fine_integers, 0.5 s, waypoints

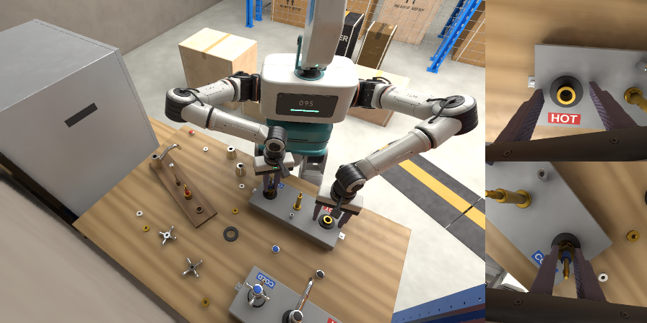R 349 -97 87, 0 0 -100, 28 -96 0, 25. L 447 111 58, 0 0 -100, -22 -97 0, 76. Base. Camera 863 -117 870, -62 -10 -78, -13 99 -3
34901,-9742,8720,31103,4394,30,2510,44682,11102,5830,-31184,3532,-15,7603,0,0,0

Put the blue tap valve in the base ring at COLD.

34857,-9699,8452,31138,4390,-2,1704,44681,11104,5828,-31185,3533,-15,7603,-1,-3,0
